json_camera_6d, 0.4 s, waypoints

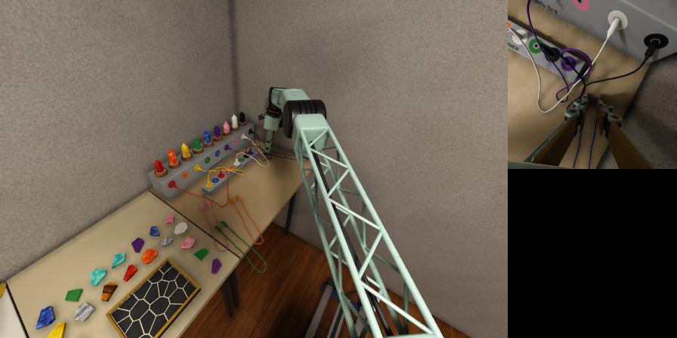R 90 -133 1304, -10 74 66, 27 -62 74, 22. Base. Head -2 40. Camera 774, 0 -77 -64
{"arm": {"position": [0.090, -0.133, 1.304], "rotation": [-0.959, -0.249, 0.136, 0.266, -0.622, 0.737], "gripper": 0.022}, "base": [0.000, 0.000, 0.000], "head": [-0.036, 0.697]}

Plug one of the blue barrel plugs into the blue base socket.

{"arm": {"position": [0.085, -0.120, 1.291], "rotation": [-0.959, -0.248, 0.137, 0.266, -0.625, 0.734], "gripper": 0.022}, "base": [0.000, 0.000, 0.000], "head": [-0.035, 0.697]}
